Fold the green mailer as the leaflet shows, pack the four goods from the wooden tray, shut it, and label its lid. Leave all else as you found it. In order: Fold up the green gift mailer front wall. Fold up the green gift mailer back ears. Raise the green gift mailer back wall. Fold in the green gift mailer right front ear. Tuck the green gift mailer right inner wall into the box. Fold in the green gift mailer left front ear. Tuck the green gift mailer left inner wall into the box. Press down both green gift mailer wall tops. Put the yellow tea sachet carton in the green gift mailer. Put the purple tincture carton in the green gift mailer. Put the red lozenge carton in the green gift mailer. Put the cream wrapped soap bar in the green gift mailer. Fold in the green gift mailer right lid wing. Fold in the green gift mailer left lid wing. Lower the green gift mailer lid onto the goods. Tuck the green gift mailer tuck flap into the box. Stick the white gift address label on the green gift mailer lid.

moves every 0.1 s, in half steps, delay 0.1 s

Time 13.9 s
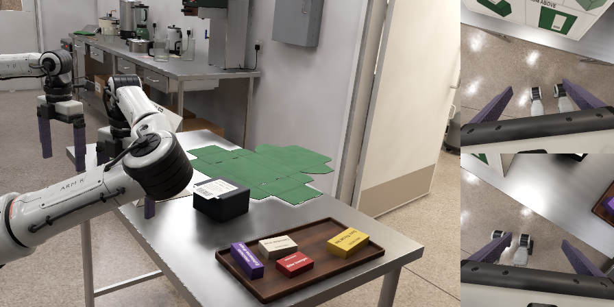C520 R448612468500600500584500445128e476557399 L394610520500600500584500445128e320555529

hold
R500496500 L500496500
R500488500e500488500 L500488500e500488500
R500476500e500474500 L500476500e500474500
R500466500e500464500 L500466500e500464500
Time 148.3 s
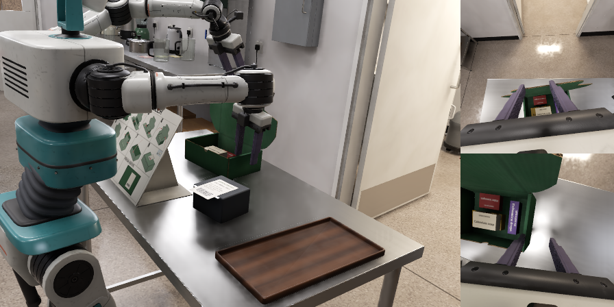C520 R519620577496598517567515428062e515544491 L511566630538586535567500426062e410512607

R500516500 L478514482
R500522500 L475520479
R502518500 L473532475
L471546475
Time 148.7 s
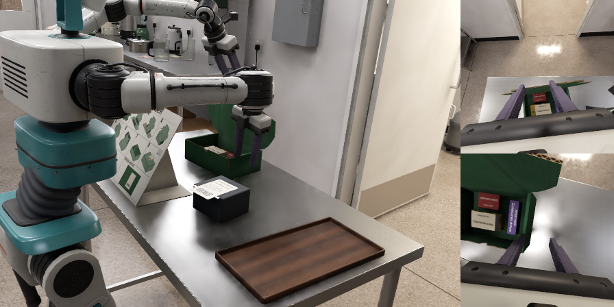C520 R519621577496598518567516428062e516545491 L507566626539585535567500426062e406509609

L475566479e487498510
L482584484e497508510
L491586495
L500580500
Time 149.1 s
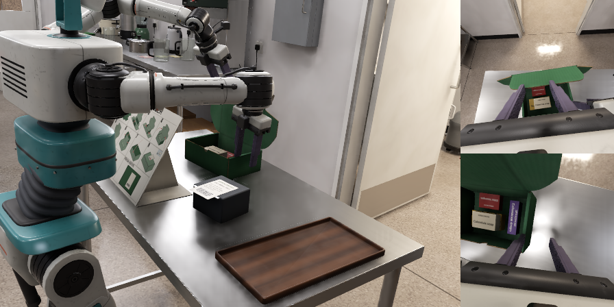C520 R519621578495598519567517428062e516545491 L501575620539585536567500426062e402507611

L509572509
L516562514
L520550520
L523538522
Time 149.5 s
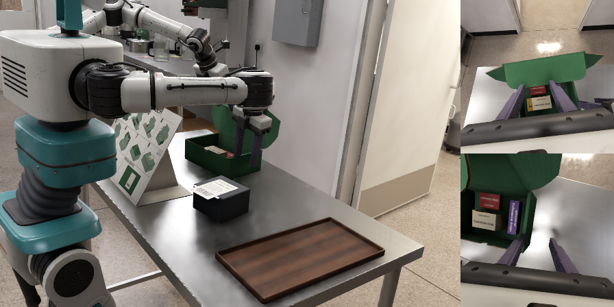C520 R519622578495598519567517428062e516545491 L502590621538586535567500426062e405514613

L516522514
L502506504
L485472488
R504510498 L471440475
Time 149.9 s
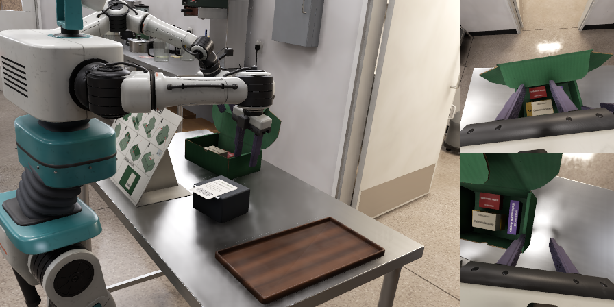C520 R519622578495598519567517428062e516545491 L504594624538586535567500426062e407517613

R514476496500510498500 L475410479
R530438495502522498500 L483396494498496500500
R551428492508536497500 L481412530491480495500e472468497
R567446486512550497500 L474442569483464490500e469486512
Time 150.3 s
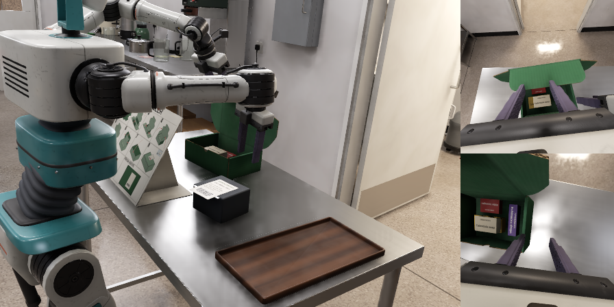C520 R522615577497598520562518423062e516543489 L499577620538586535568500427062e401508613

R575458487514556496500 L471472598478452486500
R576460491516556496500 L468488610476446485500
R573460506516556496500 L467492614476446483500
R569458524514556496500 L468492612476446483500
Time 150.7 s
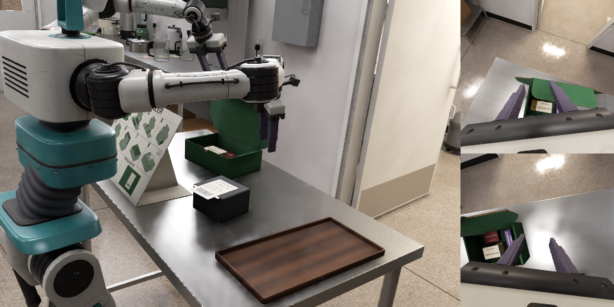C520 R537605574509595529528525407062e517538481 L493568639535588534588483455062e395508617

R565460541514556498500 L474502606476446485500
R564462551516556498500 L485514596476446485500
R563462557516556496500 L513546565476446485500
R551464563514552496500 L536580534478448484500
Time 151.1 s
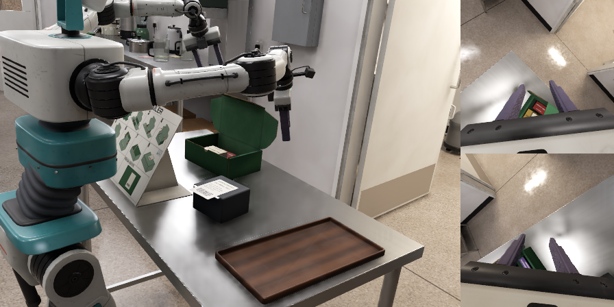C520 R552596582523592532487536407062e515536488 L488569663532590530594467498062e394514621

R517478577508532497500 L536600514487464489500
R481492583504514498500 L521600506495482494500
R474498555 L506562503
R488500519 L502520500500498498500
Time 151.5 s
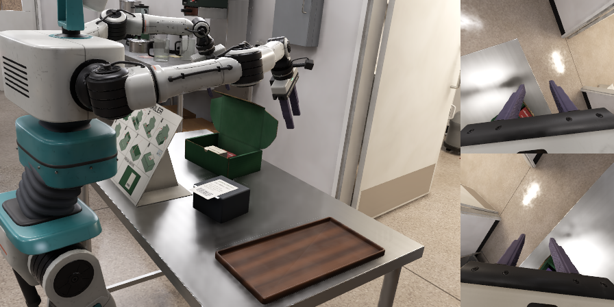C520 R557590598533589530464542416062e508534507 L494588668531591528588461529062e403526621

hold
hold
hold
hold
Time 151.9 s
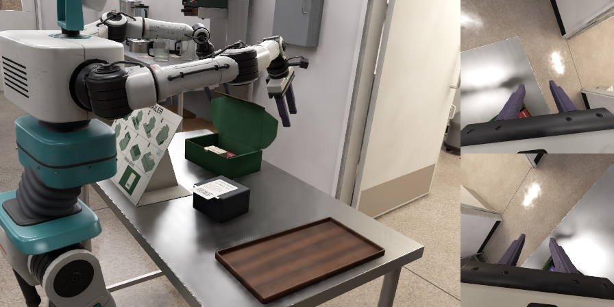C520 R556590600534589531464542417062e507535509 L494591667531591529587461530062e403527621

L498498500
hold
hold
hold
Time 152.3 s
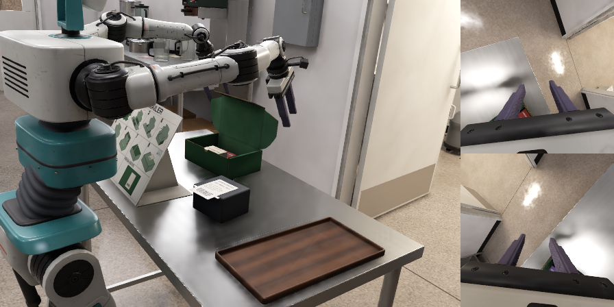C520 R555590600534589531464542417062e507535509 L494591668531591529587461529062e403527621

R490502503498500502521 L503500492498502502521
R483502506494500505500 L506502483
R483502508 L508502483498500502500
R489502509 L507500489
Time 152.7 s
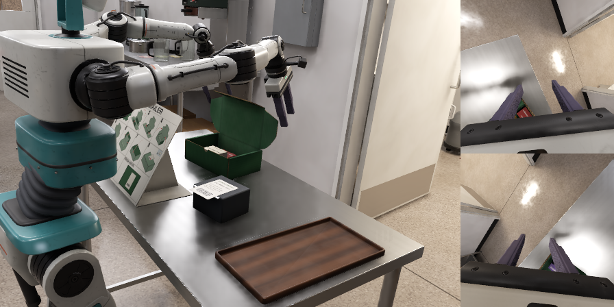C520 R554591601532590529464540416062e506535511 L495591666531591528588462529074e403527621

R493502505 L505500491
R490500503500500502500 L503502490e502490496
R484502500498500504500 L498502486498500502500
R477504497495500507500 L496506478494500505500
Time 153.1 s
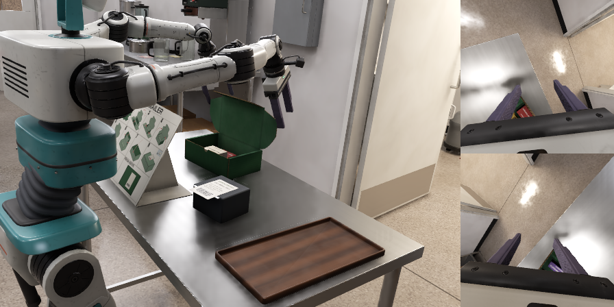C520 R552591602532591528463539415083e505535512 L495591664530591528588462529084e405526620

R469508495493500509500 L493508471491500507500
R463510494493500511500 L490512465489500509500
R453514497493500513500 L493514457487500510500
R448516502493500513500 L496516448487500508500
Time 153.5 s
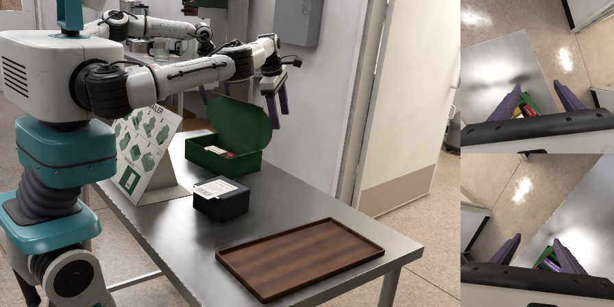C520 R547592598527594522461531413083e505534513 L491592659523595523591471531084e405526619

R445518510493500513500 L504520445489500507500
R451520512496502515500 L509520451489500507500
R454516517502498518500 L515516452482502500500
R456514523510496521500 L521514455477504491500
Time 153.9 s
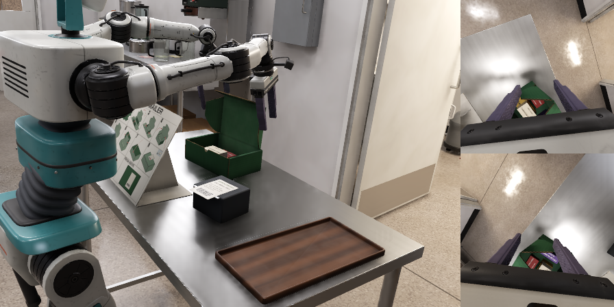C520 R536595599517597517459523412083e503535516 L492595649517597514592479532084e408526617

R461512531519494524500 L526512459474506483500
R467510532519492524500 L528510463476506483500
R482506520512494515500 L520506478485504490500
R493504509 L509504493
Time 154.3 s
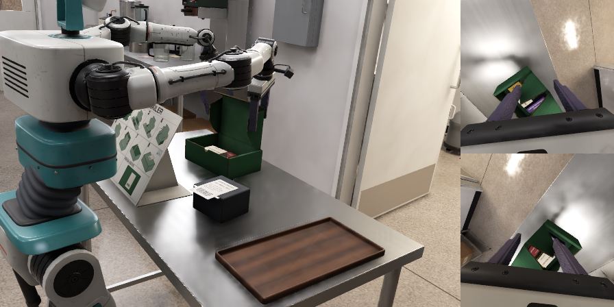C520 R528597605500596528460526412083e504539515 L497597640527596497591475532084e407530619

hold
hold
R498502496502502500479 L496502500500500498478
R497504490e514492480 L492504497
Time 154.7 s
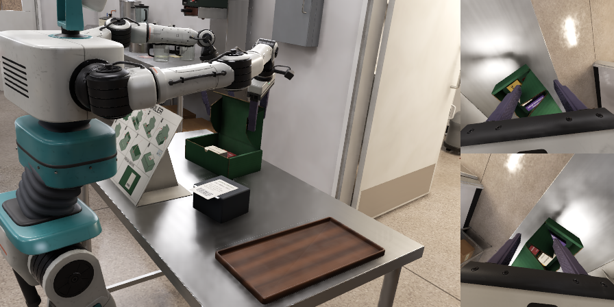C520 R528598606499596529460527412083e504539515 L497598640528596495591475532084e407531619

R497504488500500500500 L489504495
R495502489498500502500 L487504495498498502500
R486506481493500509500 L479504488493498509500
R477510474486500516500 L472508481486500516500
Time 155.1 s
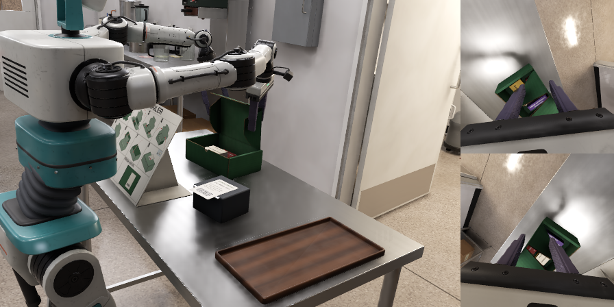C520 R527598603498596529459526412062e506538512 L494599639527596495591476532062e404531622

R473512473486500516500 L471512475485500514500
R473516475491500511500 L473518475493500507500
R475524477500500500500 L473524477502500500500
R477528478507500491500 L475528479509500491500
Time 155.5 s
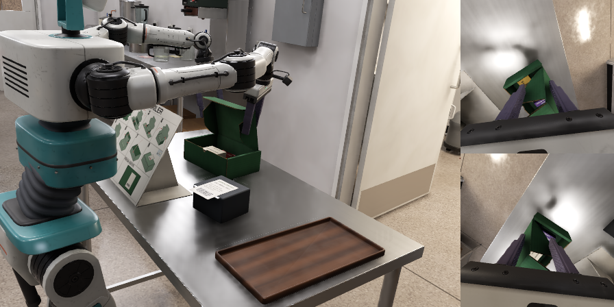C520 R521601597490597521458515411062e506539512 L488602634520597488593485534062e403531622

R480534480511500489500 L478532480511500489500
R480536482511500489500 L480534482511500489500e454486519
R482538484511500489500 L484536484511500489500e463490514
R487534487511500489500 L486534485511500489500e469494512
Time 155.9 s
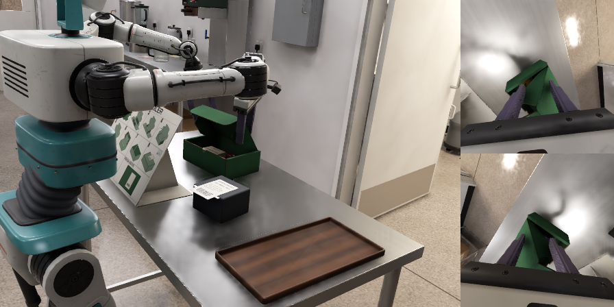C520 R517607594498596528459525412062e512541500 L484607631528596496591475533062e391528628

R491524493505500493500 L493522491505502493500e484494504
Le498500500
R500504500
hold
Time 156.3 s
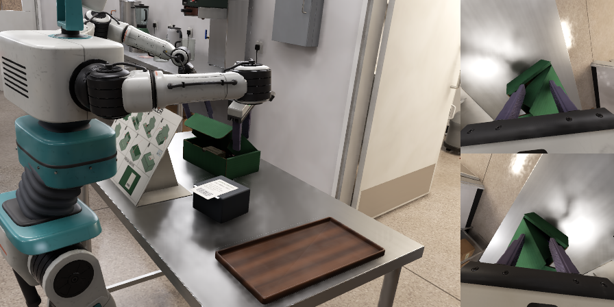C520 R515612592504594534461532414062e515542494 L482612629534594500590468530062e387527630

R500502500498498500500 L500500500498502502500
R500500498493486505500 L500500498497514506500
R498500496487474510500 L498498496493526513500
R496498496485470510500 L498498496490532515500
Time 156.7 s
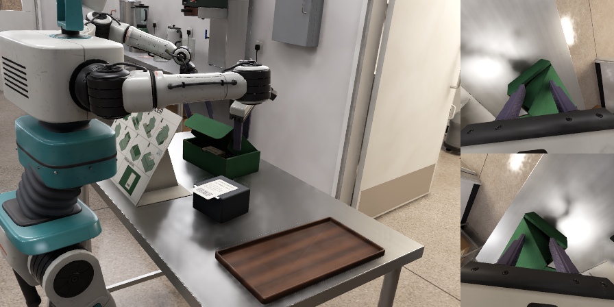C520 R515611591499595531466529410062e514543495 L482611629531595496593471524062e388528630

R496500496487468510500 L494492499492530515500
R500504504496470500500 L479464510
R505510511505474491500 L468432522500498502500
R506512517511478489500 L468410516504484500500
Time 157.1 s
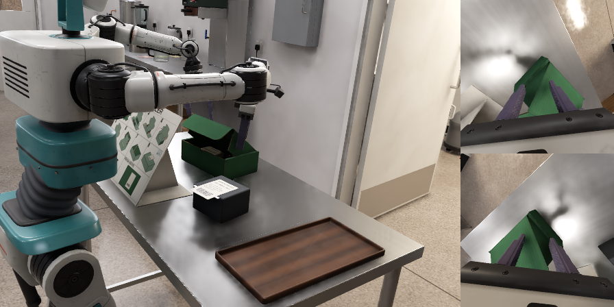C520 R515611592490596525486523404062e512544501 L479606630521597488597480510062e392531629

R510514521513476488500 L476406499506474499500
R515520528515474486500 L487422475508466501500e476434485
R518526534514474484500 L497446456510460501500
R513528525509482491500 L507480441510458501500
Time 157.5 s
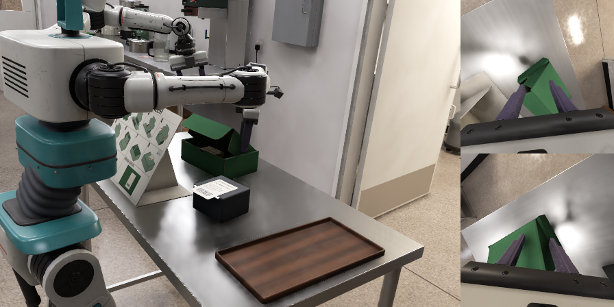C520 R517614596494595531504532405062e513546500 L474589629523597496594479527062e384518628

R505528509 L516510430510454499500
R500522502 L522524425512452499500
L518530428512456499500
L511556454506472499500e546490465
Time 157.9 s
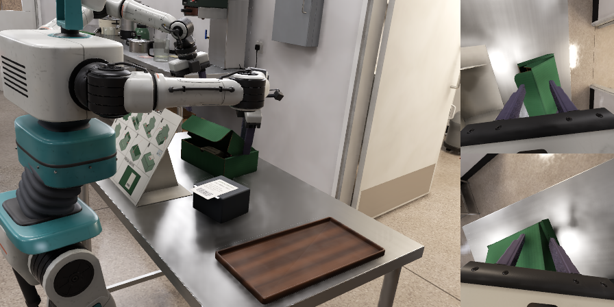C520 R519617599495593535513536407062e512549501 L477589612522596515578474557062e390508620

L506578483500488500500
L504558498498496500500
hold
hold
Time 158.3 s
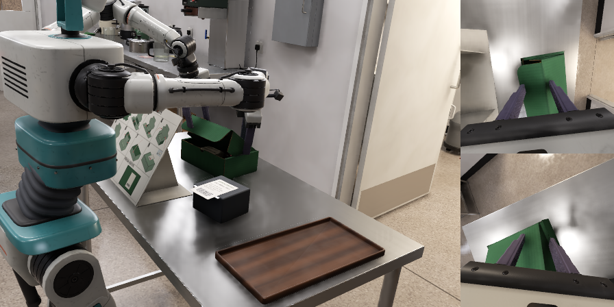C520 R519617599495593535513536407062e512549501 L478601607520596518572472564062e398509616

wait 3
L502502502
hold
hold
L502502502
hold
hold
L500502504506498495500
L501504508509496491500
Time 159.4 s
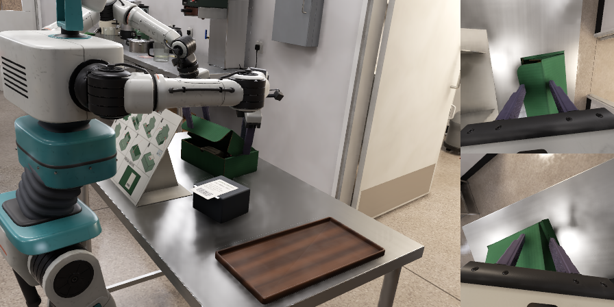C520 R519617599495593535513536407062e512549501 L478601607521596518572473564062e398509616

L505508509507496491500
L509514511503498494500
L513516513502500500500
L514518515498500504500
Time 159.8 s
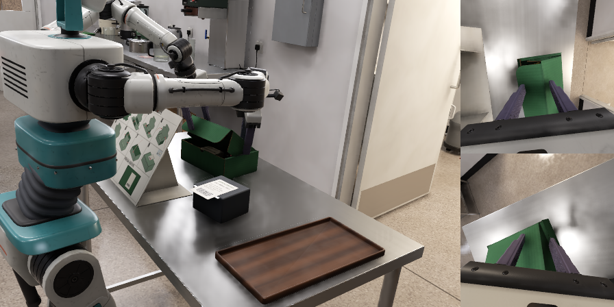C520 R519617599495593535513536407062e512549501 L479602608526594523569465564062e397508615

L516516516493500509500
L518516518487500513500
L520516520484500516500
L518514518482500518500
